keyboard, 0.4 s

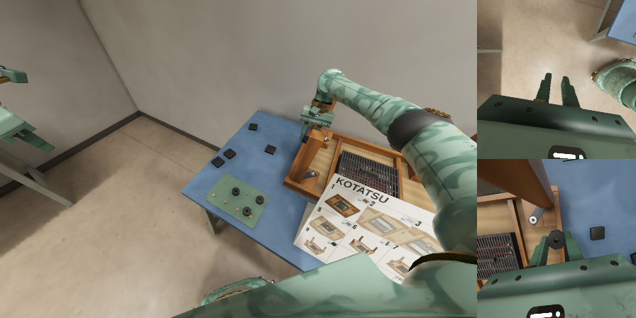R 283 449 488, -12 97 -23, -91 -1 42, 32. L -493 281 285, -10 98 19, 87 18 -46, 21. Base. Head -15 50. Camera 640, 0 77 64, 100 0 0

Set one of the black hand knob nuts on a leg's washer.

R> d46 f66 s60 q10 x31
